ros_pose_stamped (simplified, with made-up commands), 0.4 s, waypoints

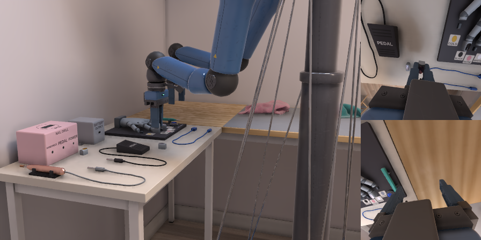R 549 -330 102, 0 0 -100, 0 -100 0, 94. L 432 67 79, 0 1 -100, 1 -100 -1, 15. Base. Camera -258 1288 387, 43 -88 -21, -90 -44 0
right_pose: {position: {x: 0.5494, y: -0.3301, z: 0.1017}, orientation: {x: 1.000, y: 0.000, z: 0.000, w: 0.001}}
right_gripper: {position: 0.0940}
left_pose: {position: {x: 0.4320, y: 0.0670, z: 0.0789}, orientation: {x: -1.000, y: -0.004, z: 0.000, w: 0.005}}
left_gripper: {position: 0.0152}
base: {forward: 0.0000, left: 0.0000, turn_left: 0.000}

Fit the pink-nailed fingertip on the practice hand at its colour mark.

right_pose: {position: {x: 0.5495, y: -0.3303, z: 0.1016}, orientation: {x: 1.000, y: 0.000, z: 0.000, w: 0.000}}
left_pose: {position: {x: 0.4797, y: -0.0616, z: 0.0733}, orientation: {x: -0.999, y: -0.046, z: -0.003, w: 0.000}}
left_gripper: {position: 0.0002}
base: {forward: -0.0001, left: 0.0000, turn_left: 0.000}
